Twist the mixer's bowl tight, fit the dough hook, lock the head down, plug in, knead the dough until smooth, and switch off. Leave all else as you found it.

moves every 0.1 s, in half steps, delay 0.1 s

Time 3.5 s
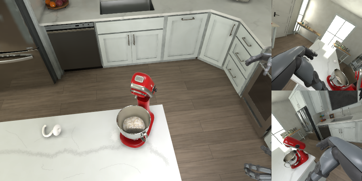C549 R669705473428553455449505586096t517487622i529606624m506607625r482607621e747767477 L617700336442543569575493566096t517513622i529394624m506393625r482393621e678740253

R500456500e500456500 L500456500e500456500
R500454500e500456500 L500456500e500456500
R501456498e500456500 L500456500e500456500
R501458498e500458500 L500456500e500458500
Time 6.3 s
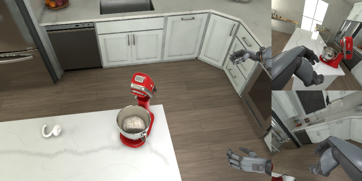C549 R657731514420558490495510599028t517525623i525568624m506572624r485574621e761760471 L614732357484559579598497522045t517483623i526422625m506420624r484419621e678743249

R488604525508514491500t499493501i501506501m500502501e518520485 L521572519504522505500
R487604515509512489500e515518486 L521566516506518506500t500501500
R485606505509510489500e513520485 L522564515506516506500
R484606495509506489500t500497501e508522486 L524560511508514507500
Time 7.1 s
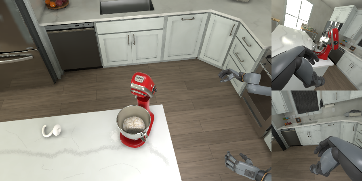C549 R651777516429570508507496600036t517521624i526573624m506573625r485574621e767769464 L624759363497550586600507499051t516487624i527420625m506419625r484419621e689763244

R474586441511492493500e496528486 L517540487510498510500
R472582433510490494500e492530486 L514536483509496512500
R471572426509488496500e492528486 L513532477506494513500
R470566420509486496500e490528485 L512532475505490512500
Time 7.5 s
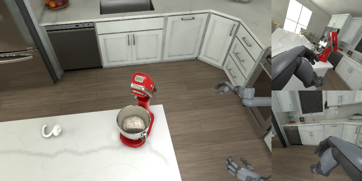C549 R645795502432573509501488599036t517521624i526573624m506573625r485574621e766775461 L627767360492544589599516501051t516487624i527420625m506419625r484419621e699775243

R469556413511484497500e487528486 L510532471505488512500
R470550409510484499500e486528485 L507532467504486509500
R470542404506484501500e486528485 L506532462502484508500
R469534401505482503500e483526486 L507532460499484509500
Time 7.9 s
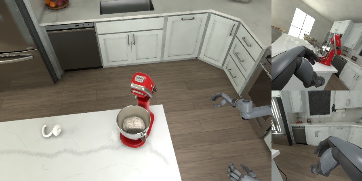C549 R638807483433574508490480597036t517521624i526573624m506573625r485574621e763782458 L629774353480541589597524511051t516487624i527420625m506419625r484419621e712786244

R470526400507480504500e482524487 L508534458498482508500
R473520399507482504500e480524486 L506532457496482507500
R474512397507482504500e478524485 L507532456494482506500
R475506395506480506500e478524485 L509532452493480505500
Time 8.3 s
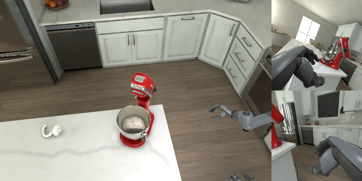C549 R632812461430571502478475594036t517521624i526573624m506573625r485574621e759787455 L630781344466541585593530523051t516487624i527420625m506419625r484419621e726793246

R478500395505480507500e478524485 L510534450493480505500
R479494396504482509500e476524486 L511534449491480504500
R482488395504482509500e474522485 L512536447490478501500
R482482395504480509500e472522484 L514536448488478500500
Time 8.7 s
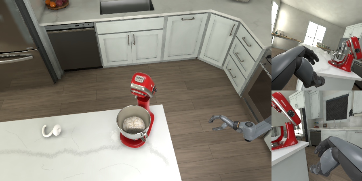C549 R627812438426567496467469589036t517521624i526573624m506573625r485574621e754793451 L632788333453545576588534534051t516487624i527420625m506419625r484419621e741797249

R484476396503480511500e471522483 L517536447487480499500
R487474398503482511500e472522481 L519534446485480498500
R492472410503484511500e473518482 L519532451488482497500
R494472423503486511500e474516485 L518528457488484497500
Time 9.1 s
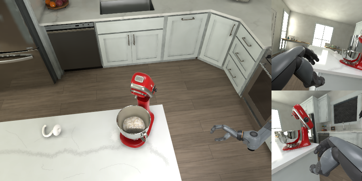C549 R624807415422562487458464583036t517521624i526573624m506573625r485574621e748798447 L636796321443553563582538543051t516487624i527420625m506419625r484419621e754798253

R496476442502490508500e479512488 L515522467489488498500
R497484461500492504500e486506492 L510514478494492499500
R498492480 L504508489497496498500
hold
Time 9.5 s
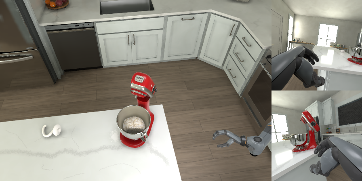C549 R623802404420558483454460579036t517521624i526573624m506573625r485574621e743801444 L638800314439557555579539547051t516487624i527420625m506419625r484419621e762797254

R500500500
hold
hold
B502500497
B506500491
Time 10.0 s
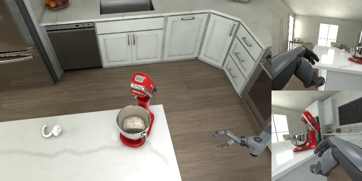C549 R623802404420558482454461579036t517521624i526573624m506573625r485574621e743801444 L638800314439558554579539547051t516487624i527420625m506419625r484419621e762796254

B511500483
B516500475
R496502502 L496502502 B520499469
B524499463
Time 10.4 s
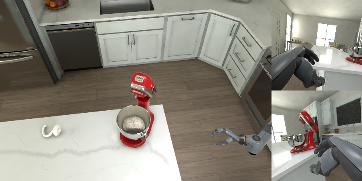C549 R621802409420558486457460581036t517521624i526573624m506573625r485574621e743801445 L633800319441558557581539544051t516487624i527420625m506419625r484419621e754796254

B528499458
B532499454
B536498447
R499502502 L496500502 B539498441
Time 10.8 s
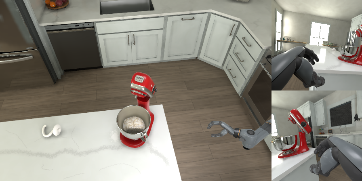C549 R618802425418558496467460586036t517521624i526573624m506573625r485574621e743801445 L618800334449558564586539534051t516487624i527420625m506419625r484419621e730796255

L498500503 B542497437
B545497434
B548497430
B550496426
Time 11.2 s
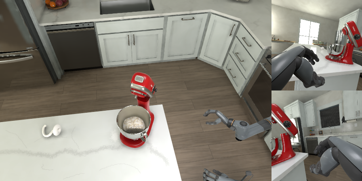C549 R616802450419558511484460591036t517521624i526573624m506573625r485574621e743800447 L600800361462558572590539517051t516487624i527420625m506419625r484419621e695797262

B552496422
R501500503 B554496420
B556496420
R501500503502502501500 L501500503 B557495416
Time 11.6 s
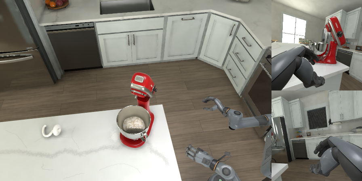C549 R621802481424558529505461592036t517521624i526573624m506573625r485574621e743800448 L584800398479558579592539496051t516487624i527420625m506419625r484419621e653797279

B557495415
R502502501500500500500 B557495416
B557495417
B557495416
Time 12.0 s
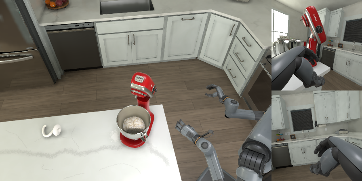C549 R633802512434557549529460587036t517521624i526573624m506573625r485574621e743801449 L576800441500558582588539472051t516487624i527420625m506419625r484419621e614797309

B556495418
B555495420
R502500501 B554495422
B552495425
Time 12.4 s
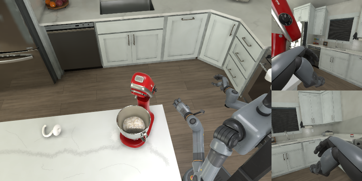C549 R654802539449558564550460577036t517521624i526573624m506573625r485574621e744801450 L581800485521558579578539451051t516487624i527420625m506419625r484419621e583797348

B549496428
B547496432
B544496436
B541497440
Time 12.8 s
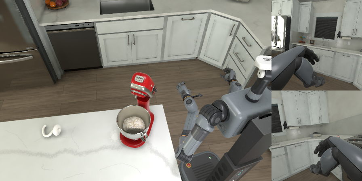C549 R677802558464558573566460564036t517521624i526573624m506573625r485574621e745801451 L594800522538558572565539435051t516487624i527420625m506419625r484419621e565797387

B538497447
B535497453
R498500499 L499498497 B531498458
B527498465
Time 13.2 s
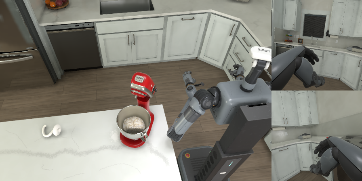C549 R698802569478558579576460551036t517521624i526573624m506573625r485574621e746801451 L610800548550558564552539424051t516487624i527420625m506419625r484419621e558797421

B522499472
R499498497 B518499477
B514499483
R498498499 L498498496 B510499487
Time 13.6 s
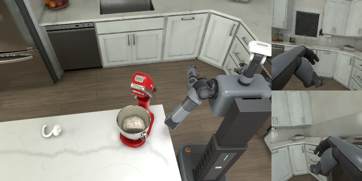C549 R711802574486558581581460543036t517521624i526573624m506573625r485574621e747801453 L621800562556558559544539419051t516487624i527420625m506419625r484419621e556796441

B505499493
B502499498
B503499500
R499498497 B506499502
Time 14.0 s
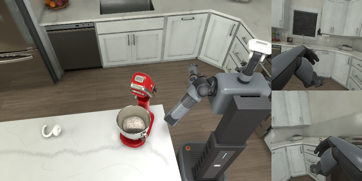C549 R714802576488558581582460541036t517521624i526573624m506573625r485574621e747801454 L623800566558558558543539418051t516487624i527420625m506419625r484419621e556796446

L501502503 B510499505
B514499510
B518499514
B521500519
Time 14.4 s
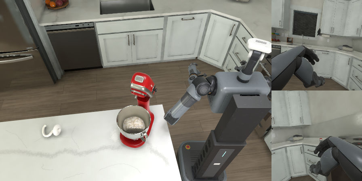C549 R713802580488557581582460541036t517521624i526573624m506573625r485574621e747801458 L623800569558558558543539419051t516487624i527420625m506419625r484419621e556796449

B525500523
R497500501 L498500499 B528500527
B532501529
B535501533
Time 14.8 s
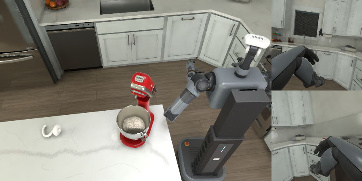C549 R709802592485557581581460544036t517521624i526573624m506573625r485574621e746801471 L619800579556558560545539420051t516487624i527420625m506419625r484419621e556796456

R499500502500498500500 B539502534
B542502534
L499500502 B545503535
B547503535
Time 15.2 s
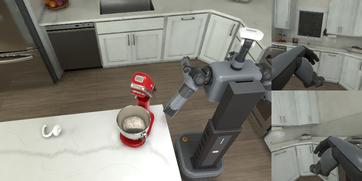C549 R698802612478557579577460550036t517521624i526573624m506573625r485574621e745801494 L609800592551558564551539424051t516487624i527420625m506419625r484419621e556796465

B550503536
B553504535
B556504536
B559504536
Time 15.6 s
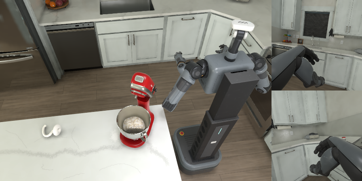C549 R682802637471557577571460557036t517521624i526573624m506573625r485574621e739801524 L595800608545558569558539429051t516487624i527420625m506419625r484419621e554796477

B561504534
B563504535
R499500502 B565504535
B567504536
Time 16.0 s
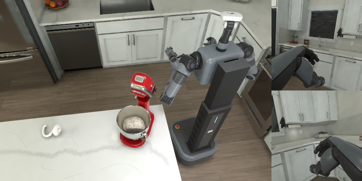C549 R659802665462557573564460565036t517521624i526573624m506573625r485574621e730801560 L577800627536558573566539436051t516487624i527420625m506419625r484419621e551796492

B569504537
B571504538
B572504538
B573504539
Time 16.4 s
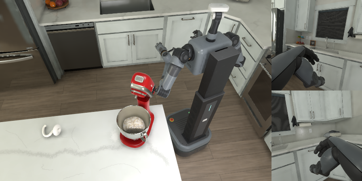C549 R631802694454557567556460573036t517521624i526573624m506573625r485574621e714801598 L554800646527558577573539445051t516487624i527420625m506419625r484419621e545796509

B574504540
B575504541
R498500499 B575504541
B576504541
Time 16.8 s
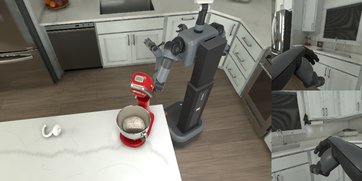C549 R598802721445557561546460579036t517521624i526573624m506573625r485574621e692801637 L527800663517558580580539455051t516487624i527420625m506419625r484419621e536796526

B577503541
B577503540
B576503541
B576503542
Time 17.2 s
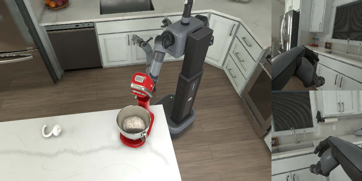C549 R559802744438557553535460585036t517521624i526573624m506573625r485574621e664801673 L497800678506558581585539466051t516487624i527420625m506419625r484419621e525796543

B577503541
B577503541
B575503541
B574503541
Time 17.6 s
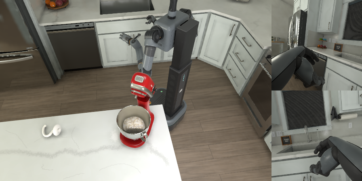C549 R518802762431557544523460589036t517521624i526573624m506573625r485574621e632801706 L466800688495558582589539478051t516487624i527420625m506419625r484419621e511796558

B573502540
B572502540
B571502540
B570502540
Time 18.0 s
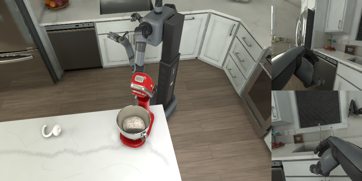C549 R477802774426557535512460591036t517521624i526573624m506573625r485574621e597801732 L435800693485558580591539489051t516487624i527420625m506419625r484419621e496796570

B568502539
B566502538
B564502538
B562502536
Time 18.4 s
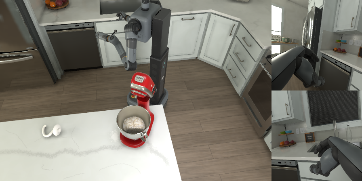C549 R438802780422557526501460592036t517521624i526573624m506573625r485574621e562801753 L405800695475558578592539500051t516487624i527420625m506419625r484419621e481796580

B560502535
B558502533
B555502532
B552502531
